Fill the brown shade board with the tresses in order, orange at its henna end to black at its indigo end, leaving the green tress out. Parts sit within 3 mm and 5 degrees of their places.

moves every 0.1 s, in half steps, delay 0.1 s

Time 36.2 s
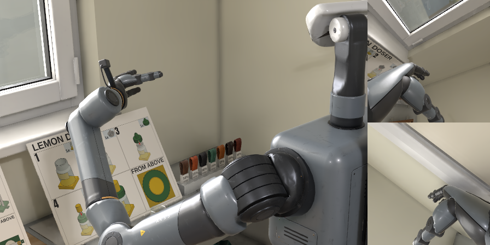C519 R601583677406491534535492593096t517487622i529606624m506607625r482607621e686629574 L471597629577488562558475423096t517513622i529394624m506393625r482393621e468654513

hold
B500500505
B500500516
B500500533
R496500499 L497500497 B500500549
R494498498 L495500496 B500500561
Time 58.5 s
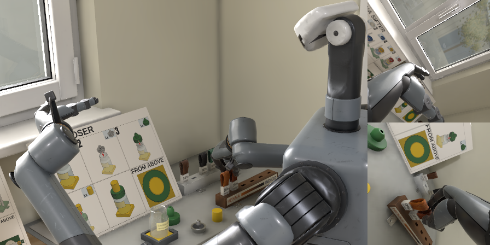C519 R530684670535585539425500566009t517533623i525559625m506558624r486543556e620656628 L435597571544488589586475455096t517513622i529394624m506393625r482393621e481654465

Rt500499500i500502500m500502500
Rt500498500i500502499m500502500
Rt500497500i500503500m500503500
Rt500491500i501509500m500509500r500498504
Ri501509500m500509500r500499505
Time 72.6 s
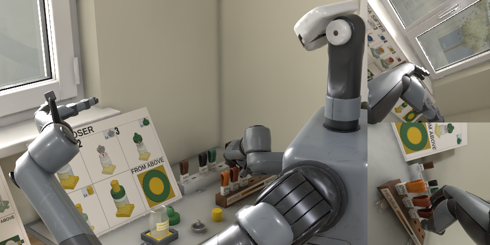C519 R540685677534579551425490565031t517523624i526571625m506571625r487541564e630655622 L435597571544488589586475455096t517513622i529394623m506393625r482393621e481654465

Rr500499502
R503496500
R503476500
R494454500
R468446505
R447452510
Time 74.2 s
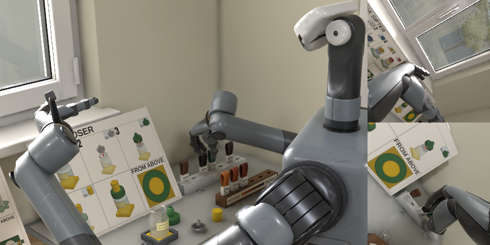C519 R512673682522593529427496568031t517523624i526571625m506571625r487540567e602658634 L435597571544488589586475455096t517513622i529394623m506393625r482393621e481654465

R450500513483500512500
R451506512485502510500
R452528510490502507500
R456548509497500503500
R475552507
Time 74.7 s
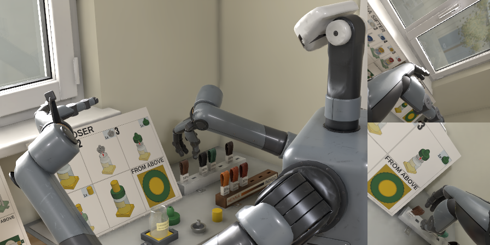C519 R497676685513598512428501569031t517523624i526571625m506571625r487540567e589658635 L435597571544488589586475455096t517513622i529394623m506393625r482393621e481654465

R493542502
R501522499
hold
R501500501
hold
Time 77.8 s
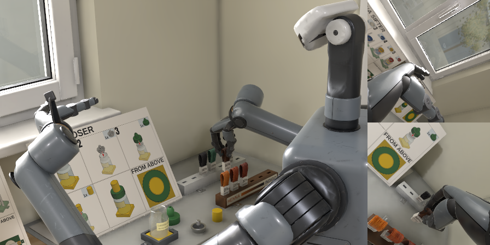C519 R529676689512599513428500569008t517534623i525559625m506558624r487542557e614660628 L435597571544488589586475455096t517513622i529394623m506393625r482393621e481654465

R583504487
R560510477500500497500
R534514475
R514510485
hold
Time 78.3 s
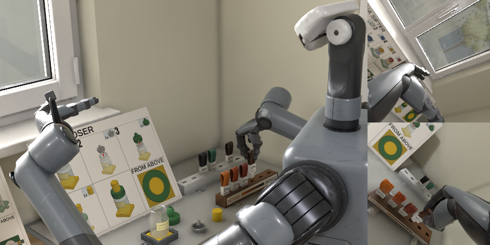C519 R546678685512598513428500569008t517534623i525559625m506558624r487542557e628661618 L435597571544488589586475455096t517513622i529394623m506393625r482393621e481654465

hold
hold
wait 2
R500502500
R499504501
R499506501
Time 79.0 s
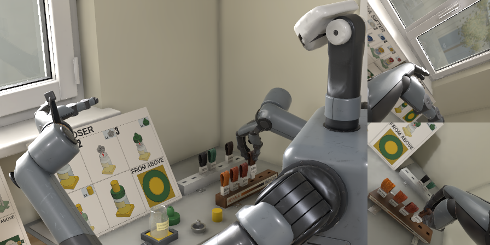C519 R546678685513598513428500569008t517534623i525559625m506558624r487542557e628662617 L435597571544488589586475455096t517513622i529394624m506393625r482393621e481654465

R499506501
R500506503
R500506503
R499508504
R500508503
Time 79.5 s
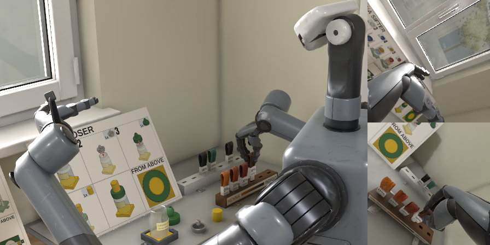C519 R546680686513598513428500569008t517534623i525559625m506558624r487542557e628662617 L435597571544488589586475455096t517513622i529394623m506393625r482393621e481654465

R501508501
R500510500
R500510500
R500508500
R500508500
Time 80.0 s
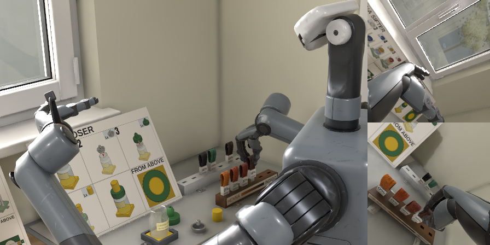C519 R546682686513598513428500569008t517534623i525559625m506558624r487542557e628662616 L435597571544488589586475455096t517513622i529394624m506393625r482393621e481654465

R501510499t503517494i499490496r500501499
R501510499
R500508500
hold
R500502500
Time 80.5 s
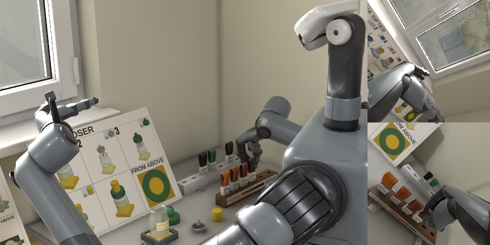C519 R546685686513598513428500569008t517533623i524558624m506558624r486543556e628663615 L435597571544488589586475455096t517513622i529394623m506393625r482393621e481654465

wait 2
Rt502512497i499493498m500494498
Rt501504499i500498499m500498499
Rt500499500i500501500m500501500
Rt500499500i500501500
Rt500499500i500502500m500502500
Rt500498500i500502500m500503500
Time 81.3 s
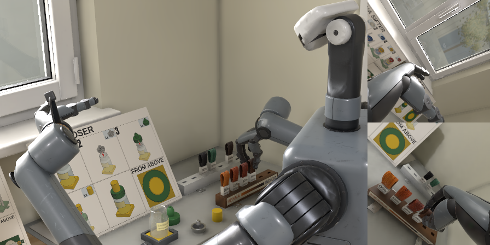C519 R546685686513598513428500569012t517531623i525560625m506560625r486543556e628663615 L435597571544488589586475455096t517513622i529394623m506393625r482393621e481654465

Rt500494500i501508500m500508500r500499502
Rt500491500i501510500m500510500r500498506
Rt500494500r500498508
Rr500498506
Rm500501500r500500505
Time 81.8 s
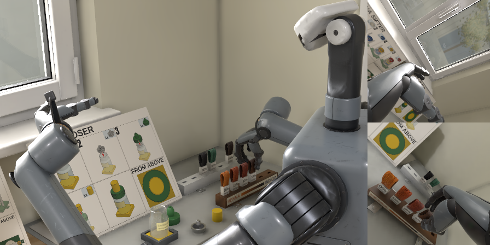C519 R546685686513598513428500569030t517523624i526570625m506570625r487541563e628663615 L435597571544488589586475455096t517513622i529394623m506393625r482393621e481654465

Rr500500503
hold
R500498500
R500490500
R500468500
R496450507
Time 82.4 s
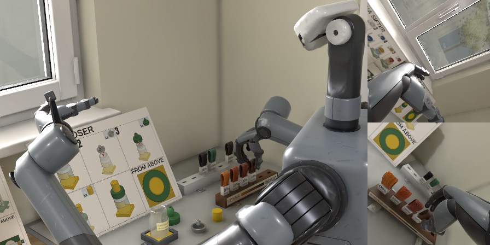C519 R546684686513598513428500569031t517523623i526570625m506571625r487540566e628663616 L435597571544488589586475455096t517513622i529394624m506393625r482393621e481654465

R484448535
R474456560501500499500
R471476563510498490500
R475494553518496484500
R476500546523496481500
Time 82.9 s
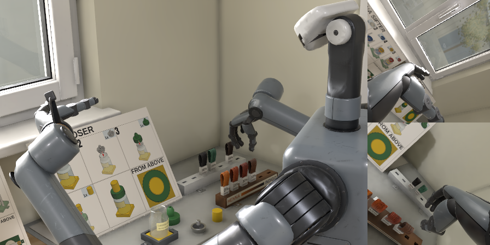C519 R541673696516598515427501569031t517523623i526570625m506571625r487540566e621657626 L435597571544488589586475455096t517513622i529394623m506393625r482393621e481654465

R476500546525496479500
R475502548525496479500
R475504548523496481500
R478504548523496481500
R478508548522496482500
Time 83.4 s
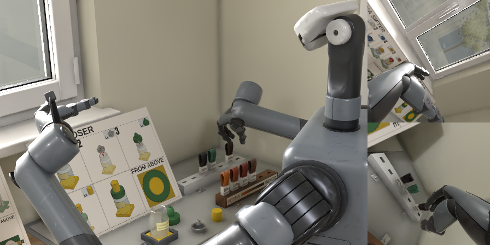C519 R535673710533588535425501566031t517523623i526570625m506571625r487540566e614651634 L435597571544488589586475455096t517513622i529394623m506393625r482393621e481654465

R478528550514498491500
R479548549
R487554532
R496546510
R500526497
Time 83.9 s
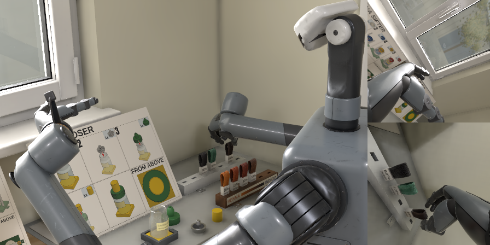C519 R530681723539581544424501565031t517523623i526570625m506571625r487540566e605651638 L434597571544488589586475455096t517513622i529394623m506393625r482393621e481653465

hold
hold
R500502500
hold
hold
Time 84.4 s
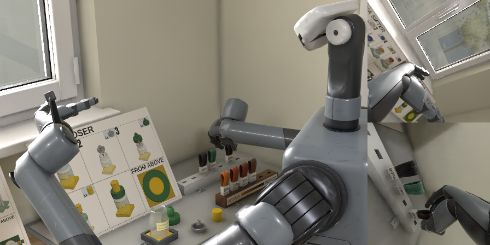C519 R530685722539581545424500565031t517523623i526570625m506571625r487540566e605652637 L435597571544488589586475455096t517513622i529394623m506393625r482393621e481654465

hold
Rt500503500i500497500m500497500
Rt500505500i500495500m500495500
Rt500505500m500495500
Rt500504500i500495500m500495500
Rt500504500i500495500m500495500
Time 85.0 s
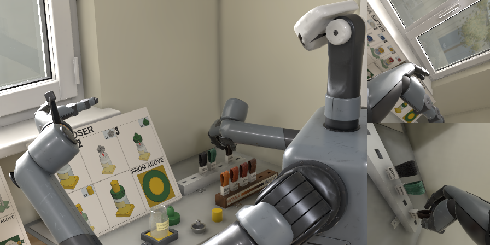C519 R530685722539581545424500565022t517527623i525566625m506566625r487540566e605652637 L435597571544488589586475455096t517513622i529394623m506393625r482393621e481654465

Rt500504500i500495500m500495500
Rt500504500i500495500m500495500
Rt500504500i500495500m500495500
Rt500502500i499495500m500495500
Rt500504499i500498499m500498499
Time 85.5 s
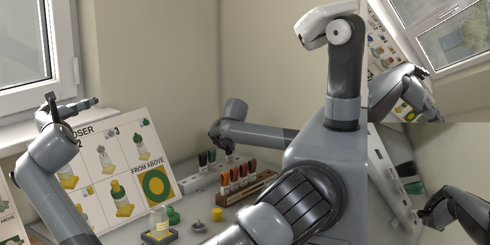C519 R530685722539581545424500565011t517531624i525559625m506559625r487540566e605652637 L435597571544488589586475455096t517513622i529394623m506393625r482393621e481654465

Rt501511497i500496498m500496498r500500498
Rt502518494i499493497m500494496r500500497
R500496500t502519494i499492497m500492496
R500482500i499490497m500491496r500500497
R504466496r500500497
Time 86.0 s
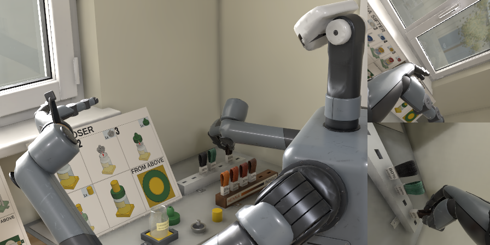C519 R530684722539581545424500565009t517534623i525559625m506558624r487540564e605652637 L435597571544488589586475455096t517513622i529394623m506393625r482393621e481654465

R516460482e527482503
R531464466t502518494r500500497
R545476443
R551490425
R549498415r500501498
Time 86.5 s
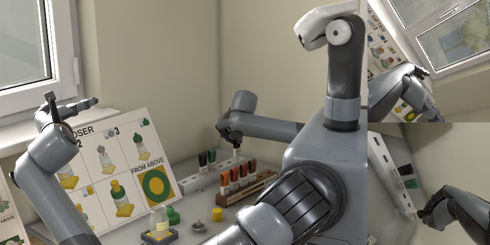C519 R538676713538581545424500565008t516533623i525558625m506558625r487540559e614649635 L435597571544488589586475455096t517513622i529394624m506393625r482393621e481654465

R546500415
R547504423500500497500
R546506439r500501499
R538512456
R526514472
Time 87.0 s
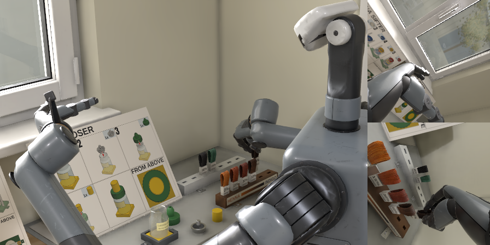C519 R550676694538580546424500565008t516533623i525558625m506558625r487542557e631652624 L435597571544488589586475455096t517513622i529394623m506393625r482393621e481654465

R514512488
hold
R500500500
hold
hold
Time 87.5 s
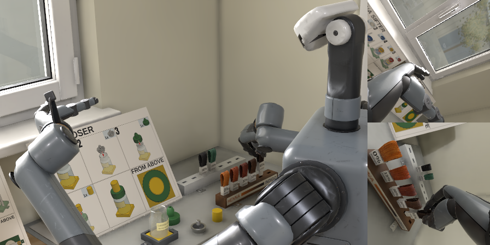C519 R553678691539580545424500565008t516533623i525558625m506558625r487542557e634653620 L435597571544488589586475455096t517513622i529394623m506393625r482393621e481654465

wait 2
R499502501
R499504501
R500506503
R500506506
R500506506
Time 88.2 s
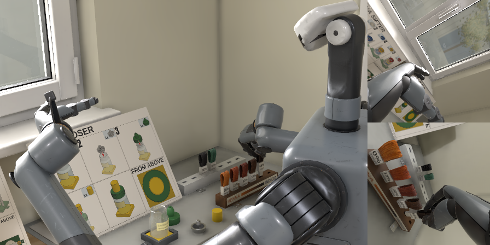C519 R553679692539580545424500565008t516533623i525558625m506558625r487542557e634653620 L435597571544488589586475455096t517513622i529394623m506393625r482393621e481654465

R500506506
R502506504
R502508504
R501508501
R500508500
